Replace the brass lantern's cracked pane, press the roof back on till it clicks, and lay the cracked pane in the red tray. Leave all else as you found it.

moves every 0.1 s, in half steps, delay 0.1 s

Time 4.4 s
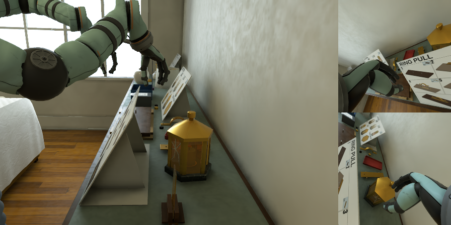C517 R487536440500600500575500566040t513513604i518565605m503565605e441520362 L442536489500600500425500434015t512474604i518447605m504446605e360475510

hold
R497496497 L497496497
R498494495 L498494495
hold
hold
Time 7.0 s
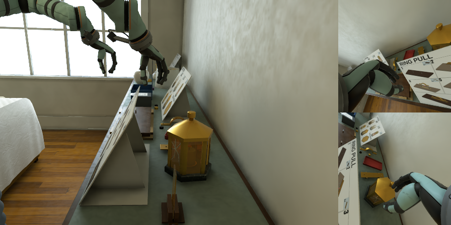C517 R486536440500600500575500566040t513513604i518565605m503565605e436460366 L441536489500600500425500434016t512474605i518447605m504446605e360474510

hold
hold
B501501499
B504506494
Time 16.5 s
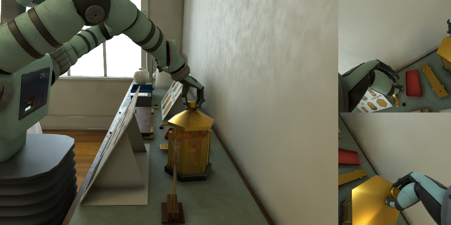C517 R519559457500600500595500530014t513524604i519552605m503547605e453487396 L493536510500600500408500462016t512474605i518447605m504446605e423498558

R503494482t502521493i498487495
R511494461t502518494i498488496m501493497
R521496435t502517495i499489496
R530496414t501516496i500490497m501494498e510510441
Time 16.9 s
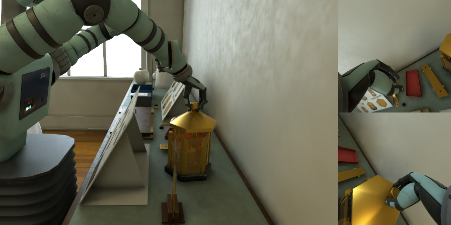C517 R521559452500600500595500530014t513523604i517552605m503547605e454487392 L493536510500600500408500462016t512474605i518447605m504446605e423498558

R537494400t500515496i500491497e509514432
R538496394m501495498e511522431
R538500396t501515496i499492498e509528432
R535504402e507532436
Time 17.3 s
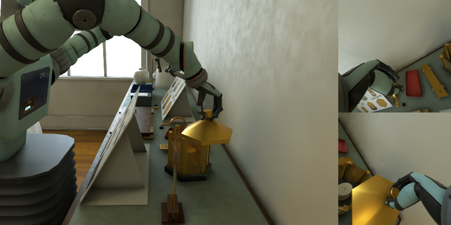C517 R528560433500600500595500530015t513522605i518552605m504547605e455490377 L493536509500600500408500462016t512474605i518447605m504446605e423498558

R528528420e511538455
R520554441t501514496m500495498e516542475
R513578463i499493498e521548491
R506596476e524552504
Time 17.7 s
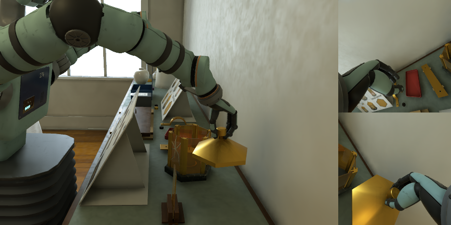C517 R536569414500600500595500530015t513522605i518552605m504547605e457497366 L493536509500600500408500462016t512474605i518447605m504446605e423498558

R503604484e524564502
R503598486e524572500
R501584488e522566506
R497568490e515550511
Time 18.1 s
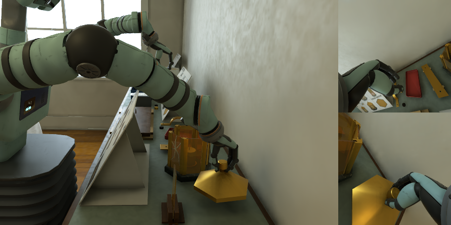C517 R538592410499600499595501530015t513522605i518552605m504547605e462510366 L493536509500600500408500462016t512474605i518447605m504446605e423498558

R496550496e511540511
R498530498e508532505
R496518500e506530498
R496510500t500511497i500494498m500496498e502524496
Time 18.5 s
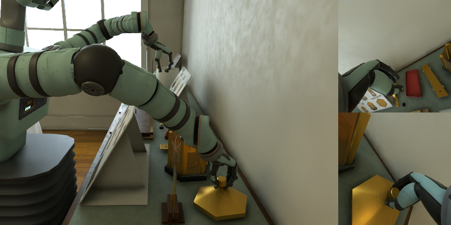C517 R538603409500600500595501530015t513522605i518552605m504547605e464518367 L493536509500600500408500462016t512474605i518447605m504446605e423498558

Rt500503499i500498499m500499499
R496498500502500500500t500499500i500501500m500501500
Rt500498500i500501500m500501500
Rt500498500i500502500m500502500
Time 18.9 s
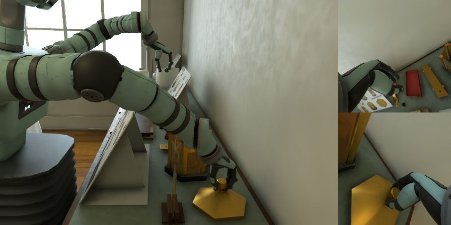C517 R538604409499600500595501530016t513521604i518553605m504547605e464520366 L493536509500600500408500462016t512474605i518447605m504446605e423498558

Rt500498500i500503500m500503500
Rt500495500i500507500m500509500
R496496500t500491500i499513500m500517500
Rt500494500m500517500
Rt500498500i500505500
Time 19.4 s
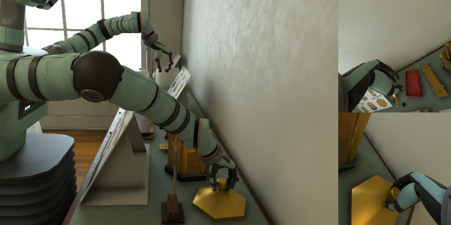C517 R538604409499600500595501530025t513517604i518558605m503552605e464520366 L493536509500600500408500462016t512474605i518447605m504446605e423498558

Rm500503500
hold
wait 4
R496496502
hold
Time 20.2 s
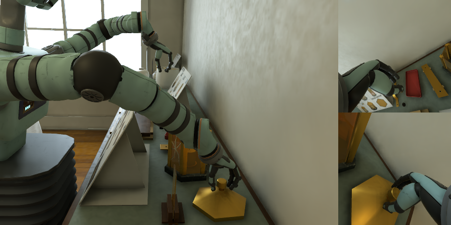C517 R538604409499600500595501530039t513514604i518565605m503565605e464520366 L493536509500600500408500462016t512474605i518447605m504446605e423498558

hold
hold
R496484498 L501504486500498502500
R492470497500502500500t500503500i500498500m500498500 L504514470498496504500
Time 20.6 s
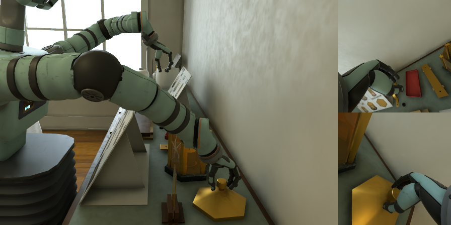C517 R538604409499600500595501530039t513514604i518565605m503565605e464520366 L493536509500600500408500462016t512474605i518447605m504446605e423498558

R482450495502504504500t500509500i500492500m500492500 L508526450498494504500
R471434490503508510500t500506500i500493501m500494501 L513538433498490506500
R453426483505512516500t500505499i500498500m500499500 L516546419495490508500
R438426475506516523500t500501500i500499500m500499500 L516550413495490510500
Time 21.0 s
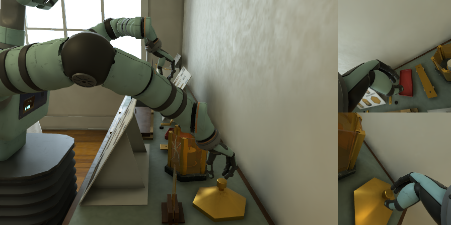C517 R533593408495600502597505526027t513520605i518559606m503559605e462513363 L496544497495600498410495456016t512474605i518447605m504446605e432497551

R424434472508520527500t500503500i500495500m500495500e465448459 L516550411495488510500
R416446472510522529500i500495500m500495500e463454459 L518550413493488508500
R412466470512522527500t500504500i500495500m500495500e461466455 L518552415493488508500
R416482472512520525500t500504499i500497499m500499499 L516552413493488508500
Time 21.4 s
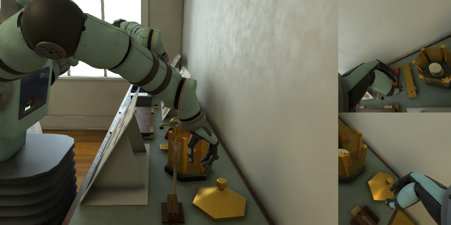C517 R516580402478597512597521511020t513523604i518555605m503556605e453500353 L500556477487599493415486449016t512474605i518447605m504446605e446499535

R433492477509514521500t500501500i500499500m500499500 L516552413494488506500
R455496485505510514500t500502500i500498500m500499500 L518550415494488506500
R476498492t500506499i500495499m500497500 L518548421492490505500
Rt500501500i500499500m500499500 L515544429492490505500
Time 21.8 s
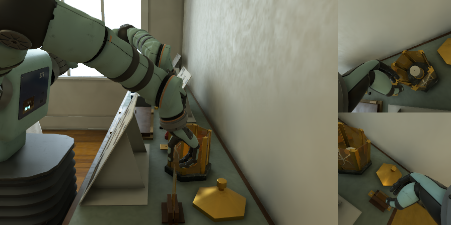C517 R504579398468593520595532503015t513526604i518553605m504554605e446497344 L504568458482598488422479442016t512474605i518447605m504446605e456504516

Rt500498500i500502500 L510532449494492504500
L504518468496496502500
R496496502 L501506486
hold
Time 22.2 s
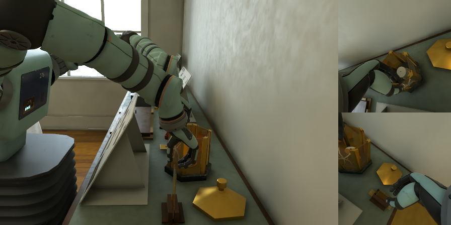C517 R503579398467592520594533503015t513525604i518553605m504553605e446496344 L507574447479597484425474439016t512474605i518447605m504446605e459511504

hold
hold
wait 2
L498496504
R498496504 L498496506
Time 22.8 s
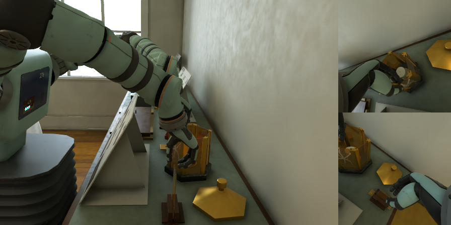C517 R503579398467592520594533503016t513525604i518553605m504553605e446497344 L507574447480597484425474439016t512474605i518447605m504446605e459511503

hold
hold
R498498502
hold
R498498502 L498498502t500499500i500501500m500502500
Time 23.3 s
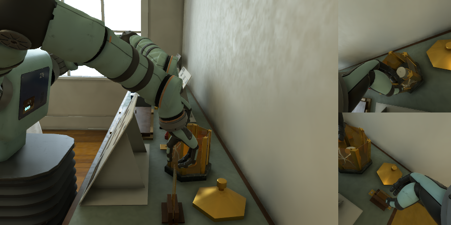C517 R503579398467592520594533503016t513525604i518553605m504553605e446497344 L507574448480597484425474439016t512474605i518447605m504446605e459511504

R496502502t500504500i500498500m500499500 L498502502
R496510502t500501500i500499500 L498508502i500501500
R496520500t500501500 L498516502
R496532500t500504499i500497499m500498499 L498522502500498500500
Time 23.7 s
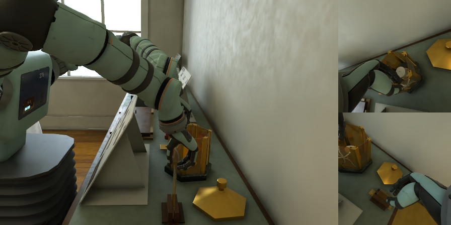C517 R503581398467592520594533503013t513527604i518552605m504553605e446497344 L507576447480597484425474439014t512474605i518447605m504448605e460512504

R496544502t500501500i500499500m500500501e518530503 L496526502
R498550502t500504500i500498500m500499500e520538501 L496526502
R498550500t500502500e520534505 L498524502
R498540502t499498501i500501501m500501500e519526511 L498520502
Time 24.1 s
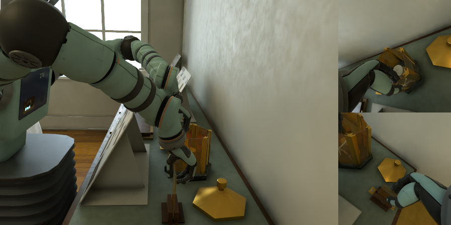C517 R503592398467592520594533503009t513529604i518551605m504552605e449503344 L507582448480597484426474438013t512474605i518448605m504448605e460515503

R498526502m500501500e512520505 L496514502
R498512502 L498504502
R496504502
Rt500499500 L498496502
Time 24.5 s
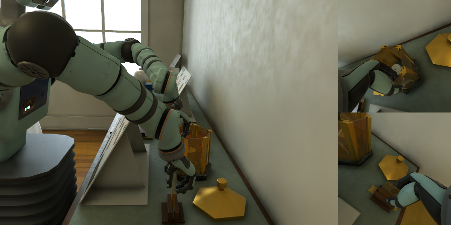C517 R503598398467592520594533503012t513527605i518552606m504552605e452506345 L507586448480597484426474438013t512474605i518448605m504448605e461517503

hold
Rt500506499i500493499m500495500 Lt500494500i500505500m500505500
Rt500506499
Rt500505500i500494500m500495500 Lt500494500i500505500m500505500
Rt500503500i500495500m500495500 Lt500494500i500505500m500505500
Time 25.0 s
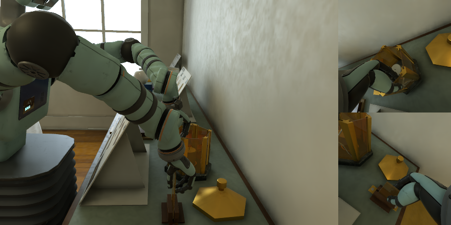C517 R503598398467592520594533503004t512531604i518547605m504548605e452506345 L507585448480597484426474438005t512469605i518452605m504452605e461517503

Rt500499500i500499500m500499500 Lt500495500i500505500m500505500
Rt501503499i499497498m500499499 Lt500498499m500501500
Rt501504499i499497498 Lt501493497i500503498m500501498
Rt501506498i499495498m500498499 Lt501492497
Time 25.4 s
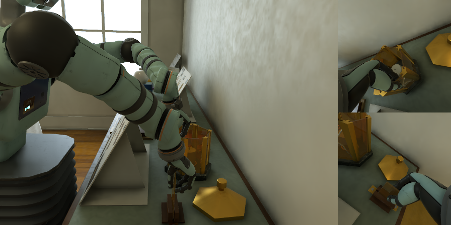C517 R503598398467592520594533503002t513532604i518546605m503547605e452506345 L507585448480597484426474438001t512468605i518455606m503454606e461517503

Rt500504499 Lm500502499
Rm500497499 Lt501494498
hold
hold
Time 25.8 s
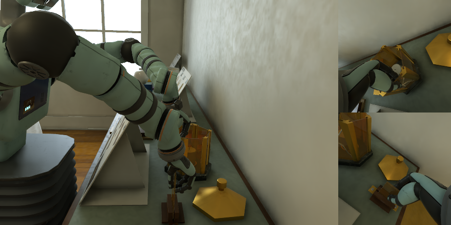C517 R503598398467592520594533503001t513532604i517545605m503547605e452506345 L507586448480597484426474438000t513466605i518454605m503454606e461517503

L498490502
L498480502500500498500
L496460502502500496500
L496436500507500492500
